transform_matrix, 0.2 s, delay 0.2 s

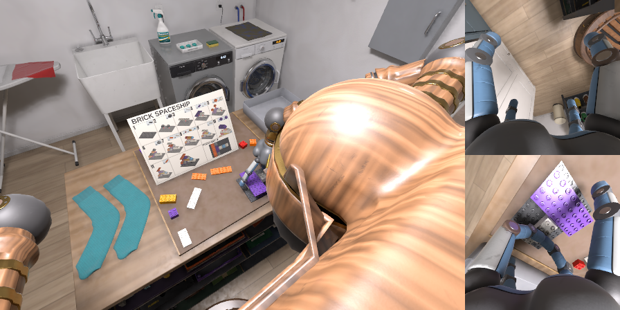R 335 -580 932, 0 0 -100, 94 -34 0, 0, tips 0 -7 161, 120 0 175, 0 7 161, -121 0 175. L 555 474 1067, 0 0 -100, 0 -100 0, 195, tips 0 110 179, 110 0 179, 0 -110 179, -110 0 179. Base. Head -50 48. Camera 87 -65 1667, 43 -50 -75, -76 -65 0
right matrix: 0.342 0.940 0.004 0.335 0.940 -0.342 0.001 -0.580 0.002 0.003 -1.000 0.932; gripper: 0.000; thumb: 0.000 -0.007 0.161; index: 0.120 0.000 0.175; middle: 0.000 0.007 0.161; ring: -0.121 0.000 0.175
left matrix: 1.000 -0.001 -0.003 0.555 -0.001 -1.000 0.003 0.474 -0.003 -0.003 -1.000 1.067; gripper: 0.195; thumb: 0.000 0.110 0.179; index: 0.110 0.000 0.179; middle: 0.000 -0.110 0.179; ring: -0.110 0.000 0.179
base: 0.000 0.000 0.000
head: -0.866 0.844

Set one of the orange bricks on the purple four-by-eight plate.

right matrix: 0.031 1.000 -0.004 0.381 1.000 -0.031 -0.003 -0.615 -0.003 -0.004 -1.000 0.951; gripper: 0.034; thumb: 0.000 -0.028 0.163; index: 0.141 0.000 0.161; middle: 0.000 0.028 0.163; ring: -0.146 0.000 0.158
left matrix: 1.000 0.000 -0.001 0.554 0.000 -1.000 0.000 0.476 -0.001 0.000 -1.000 1.067
